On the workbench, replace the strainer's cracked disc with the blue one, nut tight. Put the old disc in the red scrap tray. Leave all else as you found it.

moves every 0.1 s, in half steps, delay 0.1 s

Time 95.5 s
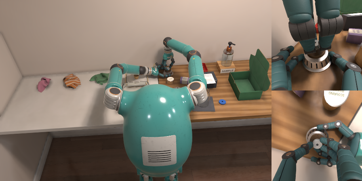C541 R541788651500600500420500441016t500483645i512516646m488516646e575726586 L540800649592532524521514403079t500541646i512431647m488460647e447741585

R496502503498390502500
R496500503500390500500
R496500501500388500500
R496500501498396502500e500498500
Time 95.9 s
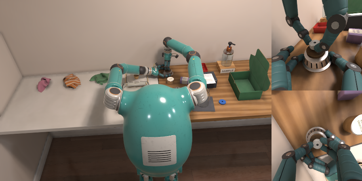C541 R541788652501600500490500400016t500483645i512516646m488516646e575727586 L540800649592532524521514403079t500541646i512431647m488460647e447741585

R498500500498436500500
R498500500500478500500
hold
hold
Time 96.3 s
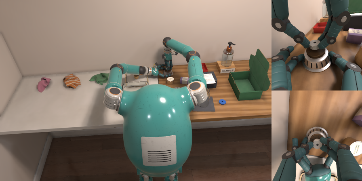C541 R541788652501600500529500404016t500483645i512516646m488516646e575727586 L540800649592532524521513403079t500541646i512431647m488460647e447741585

Rt500507497i500495498m500495498
R498500500500504500500t500501500i500499500m500499500
R498500500500506500500t500499500i500501500m500501500
R498502502500512500500t500498500i500503500m500503500
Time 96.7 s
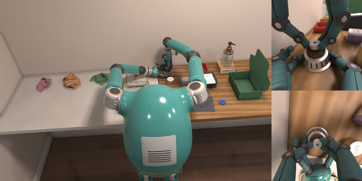C541 R541788651501600500528500404018t500482645i512517647m488517646e575726586 L540800649592532524521514403079t500541646i512431647m488460647e447741585

R500502502500532500500t500497500i500504500m500504500
R500502502500554500500t500497500
R502500502500580500500
R502502500502600500500t500498500i500502500e504494501
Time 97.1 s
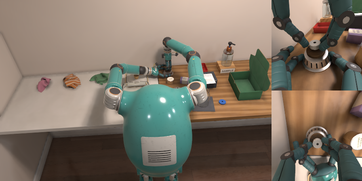C541 R540788652500600500497500400025t500479645i512521647m488521646e575727586 L540800649592532524521514403079t500541646i512431647m488460647e447741585

R504502499502608498500m500501500
R504500501500610498500m500501500
R502500500500610500500t500499500m500501500e500494500
R502502500502610500500
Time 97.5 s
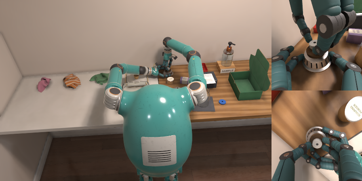C541 R541788651500600500425500434028t500477645i512522647m488522646e575726586 L540800649592532524521514403079t500541646i512431647m488460647e447741585

R502500500502610500500
R500502500500610500500
R500502500500612500500e498492500
R500502500500612498500
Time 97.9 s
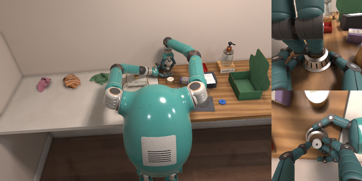C541 R541788651500600500401500511029t500476645i512523647m488522647e576725586 L540800649592532524521514403079t500541646i512431647m488460647e447741585

R500500500502610500500
R500502498502610500500
R500500500500610500500e500492500
R498500500500610500500
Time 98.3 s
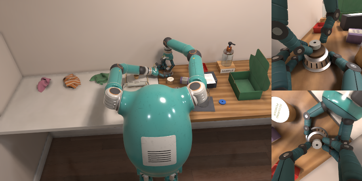C541 R541788651500600500442500582029t500476645i512523647m488522647e576724586 L540800649592532524521514403079t500541646i512431647m488460647e447741585

R498500502502610500500
R500502502502610500500e498492500
R500502502500610500500
R498500500500610500500
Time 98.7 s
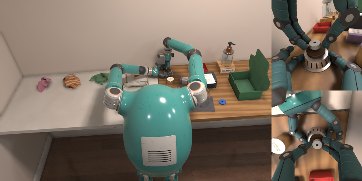C541 R541788651500600501522499598029t500476645i512523647m488522647e576722585 L540800649592532524521514403079t500541646i512431647m488460647e447741585

R498502500500612498500
R500500502500610498500e492490499
R501502504502610500500
R499500504502612500500
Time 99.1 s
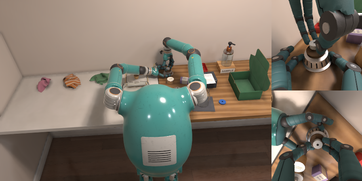C541 R540788651500600500587500549029t500476645i512523647m488522647e575721585 L540800649592532524521513403079t500541646i512431647m488460647e447741585

R500500502500610500500
R500502502500610498500e491492497
R501502504502610498500
R501500504502602500500
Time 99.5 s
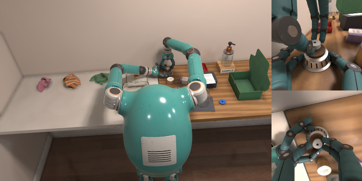C541 R540788651500600500594500467029t500476645i512523647m488522647e573720585 L540800649592532524521514403079t500541646i512431647m488460647e447741585

R502502502500564500500
hold
hold
R500502500500500500500
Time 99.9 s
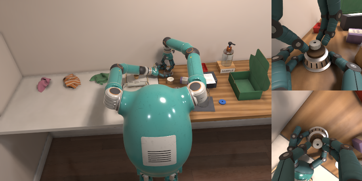C541 R540788651500600500575500434029t500476645i512523647m488522647e573720586 L540800649592532524521514403079t500541646i512431647m488460647e447741585

hold
hold
R500500502500498500500t500504500i500495500m500496500
R501500504500496500500t500505500m500495500
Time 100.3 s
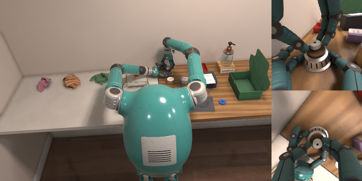C541 R540788651500600500575500434029t500477645i512523647m488522647e573720585 L540800649592532524521514403079t500541646i512431647m488460647e447741585

R500500502500494500500t500505500i500495500m500495500
R500502502500488500500t500501500i500499500m500499500
R500500502500470500500t500503499i500496499m500497499
R500502500498446500500t500510496i500492497m500493497e500498498
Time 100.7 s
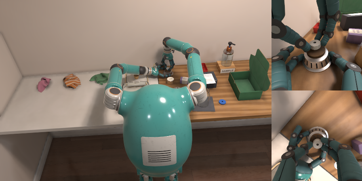C541 R540788652500600500580500440021t500481645i512519647m488519647e573720586 L540800649592532524521514403079t500541646i512431647m488460647e447741585

R500502500498420500500t500513495i500489496m500490496
R500500502500400500500t500512495
R500500500500392502500t500513495i500489496m500489497
R500500500498390502500t500514494i500487496m500488496e504502499
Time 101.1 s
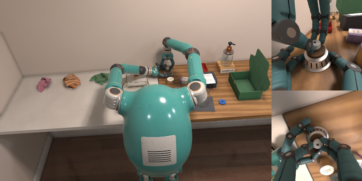C541 R540788651500600501600500501017t500483644i512517646m488517646e575721585 L540800649592532524521514403079t500541646i512431647m488460647e447741585

R500500502498390500500t500515494
R500500502498388500500
R500500502498388502500
R500500502500390502500e506502501
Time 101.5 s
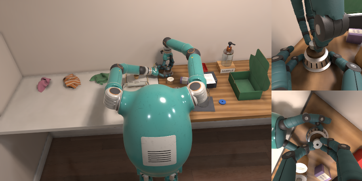C541 R540788651500600500566500575016t500483645i512516646m488516646e575722586 L540800649592532524521514403078t500541646i512431647m488460647e447741585

R500500502500390502500
R500500502498390500500
R500500502498388500500e498504500
R500500502498388502500
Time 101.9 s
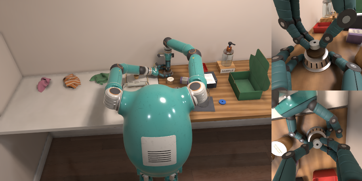C541 R541788651500600500489500599016t500483645i512516646m488516646e576723586 L540800649592532524521514403079t500541646i512431647m488460647e447741585

R500500502498390502500
R499500504498390500500
R498500502498390500500e496500501
R498500502500390502500
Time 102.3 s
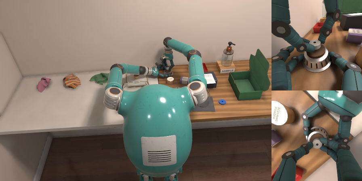C541 R541788651500600500419500558016t500483645i512516646m488516646e576724586 L540800649592532524521514403079t500541646i512431647m488460647e447741585

R498500502500388502500
R499500504498388500500t500515494i500490496m500491497 Lm500504499
R498500502498390500500e490502502 Lm500506498
R498500502498390500500 Lm500509497
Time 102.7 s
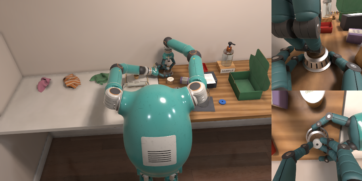C541 R541788651500600500402500478016t500483645i512516646m488516646e575725586 L540800649592532524521513403078t500540646i512431647m488458647e446741585

R498500502500390500500 Lm500514497
R498500502500388500500 Lm500518497
R500500502498388500500e498500500 Lm500523498
R498500502498390500500
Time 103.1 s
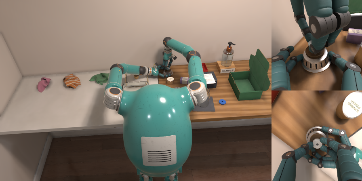C541 R541788652500600500451500413016t500483645i512516646m488516646e575726586 L540800649592532524521513403078t500539646i512431647m488458645e447741585

R498500500498390500500
R500500500498398502500
R500500500500436502500e502496500
R500500502500476500500
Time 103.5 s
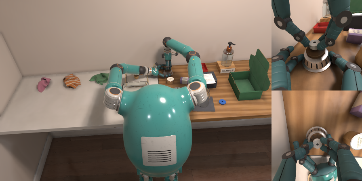C541 R540788652500600500525500403016t500483645i512516646m488516646e575727586 L540800649592532524521513403078t500541646i512431647m488460646e447741585

hold
Rt500513495
Rt500510496i500492497m500493497 L502514498
R500500500500502500500t500503499i500497499m500498499
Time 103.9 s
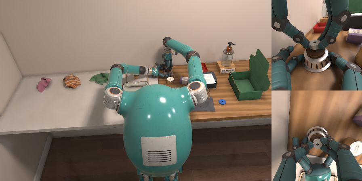C541 R541788652500600500530500405016t500483645i512517646m488516646e574727586 L540800649592532524521513403078t500541646i512431647m488460646e447741585

R500500500500504500500t500499500i500501500m500501500
R500500502500506500500t500498500i500502500m500502500
R500500502500512500500t500497500i500503500m500503500
R500502502500532500500t500497500i500504500m500503500 L500512498
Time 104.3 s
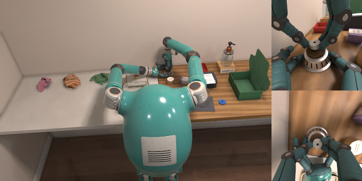C541 R541788652500600500524500403022t500480645i512519647m488519646e574726586 L540800649592532524521513403078t500541646i512431647m488460646e447741585

R500502502502554500500m500503500
R502502500502580500500
R502500500500600500500t500499500e502494500
R502502502500608498500t500499500
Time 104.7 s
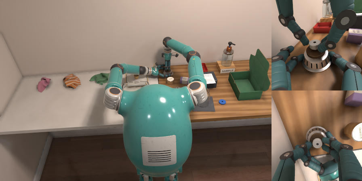C541 R541788652500600500468500405027t500478645i512522647m488522646e575726586 L540800649592532524521513403078t500541646i512431647m488460646e447741585

R502500502500610498500t500498500
R502500500500610500500m500501500
R502502500502610500500e506492499
R502502500502610500500
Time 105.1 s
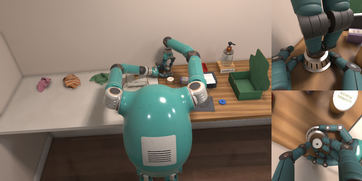C541 R541788652500600500408500460029t500476645i512522647m488522646e575726586 L540800649592532524521513403078t500541646i512431647m488460646e447741585

R502500498500612500500
R500502498500612500500e500494502
R500502500500610498500
R500500500502610498500
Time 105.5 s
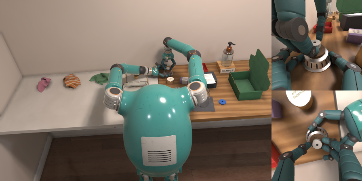C541 R541788651500600500409500542029t500476645i512522647m488523646e576724586 L540800649592532524521513403078t500541646i512431647m488460646e447741585

R498500500502610500500
R498500500502610500500e500490500
R500500500500612500500
R500500500500610500500
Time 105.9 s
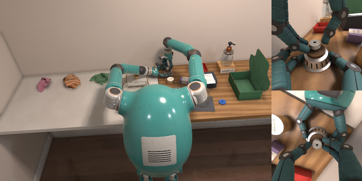C541 R541788651500600500471500596029t500476645i512522647m488523646e576723586 L540800649592532524521513403078t500541646i512431647m488460646e447741585

R500502502502610500500e498494500
R498502502502612500500
R498500500500612500500
R498502500500610500500e494494501
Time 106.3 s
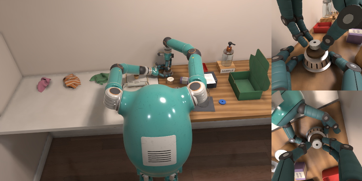C541 R540788651500600500553500585029t500476645i512522647m488523646e575722586 L540800649592532524521513403078t500541646i512431647m488460646e447741585

R498500502502610498500
R499500504502610498500
R500502502500610500500e494494501
R500502502500610500500
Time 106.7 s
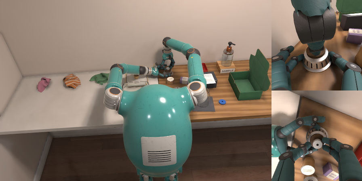C541 R540788651500600500598500518029t500476645i512522647m488523646e574721586 L540800649592532524521513403078t500541646i512431647m488460646e447741585

R501500504502612500500
R500502502502612498500
R502502502500602498500e493494497
R500500502500564500500
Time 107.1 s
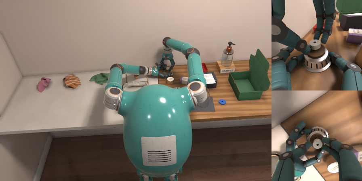C541 R540788651500600500580500440029t500476645i512522647m488523646e573720586 L540800649592532524521513403078t500541646i512431647m488460646e447741585

R500500502
R500502502500504500500
hold
hold
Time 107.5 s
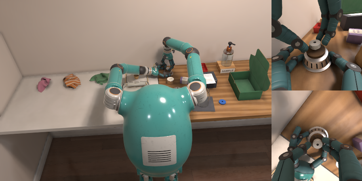C541 R540788652500600500574500432029t500476645i512522647m488523646e572720586 L540800649592532524521513403078t500541646i512431647m488460646e447741585

R500502500500498500500t500504500i500496500m500496500
R500502502500496500500i500495500
R500500502500494500500t500504500i500495500m500495500
R500500502500488500500t500504500i500496500m500495500
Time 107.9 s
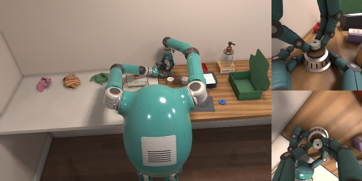C541 R540788652500600500575500434022t500480645i512519647m488519647e572720586 L540800649592532524521513403078t500541646i512431647m488460646e447741585

R500500500500468500500t500503499i500497499m500498499
R500502500500446500500t500508497i500493497m500494498
R500502500498420500500t500513494i500488495m500490496
R500500500498400500500t500514494i500488495m500489496e502502500
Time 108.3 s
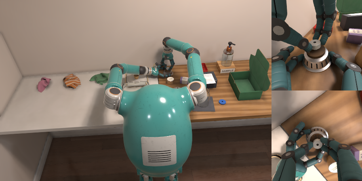C541 R540788651501600500595500469017t500483644i512517646m488517646e573721586 L540800649592532524521513403078t500541646i512431647m488460646e447741585

R500500500498392502500t500515494i500487495m500488496
R500500500498390502500i500487496
R500500500500390502500e506502501
R500500500500390500500i500488496m500489496
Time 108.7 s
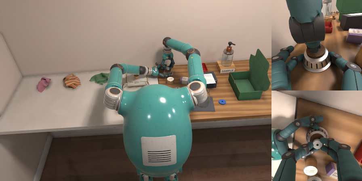C541 R540788651500600500587500549016t500483644i512516646m488516646e575721585 L540800649592532524521513403078t500541646i512431647m488460646e447741585

R500500502498390500500
R500500502498388500500e500504500
R502500502498388502500
R502500502498390502500
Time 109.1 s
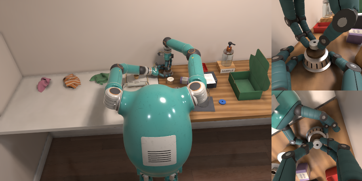C541 R541788651500600500521500598016t500483644i512516646m488516646e575723586 L540800649592532524521513403078t500541646i512431647m488460647e447741585

R502500502498390500500
R500500502500390500500e498500502
R501500504500390502500
R501500504498388502500
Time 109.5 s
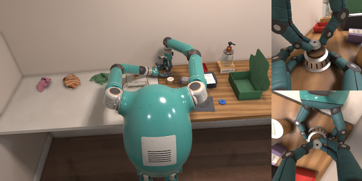C541 R541788651500600500442500581016t500483645i512516646m488516646e576724586 L540800649592532524521513403078t500541646i512431647m488460647e447741585

R501500504498388500500
R501500504498390500500e494500501
R499500504500390500500
R499500504500390500500
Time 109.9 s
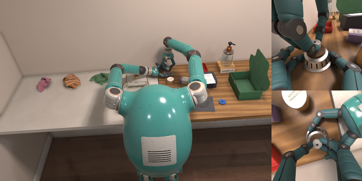C541 R541788651500600500401500511016t500483645i512516646m488516646e576725586 L540800649592532524521513403078t500541646i512431647m488460647e447741585

R499500504498388500500
R499500504498388502500e494502499
R499500504498388502500
R498500502500390500500
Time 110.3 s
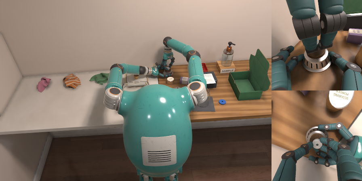C541 R541787652500600500426499433016t500483645i512516646m488516646e575726586 L540800649592532524521514403078t500541646i512431647m488460647e447741585

R498502502500390500500 L501514496
R498498502500390500500e500498502
R496498503498390500500
R498498502498398502500
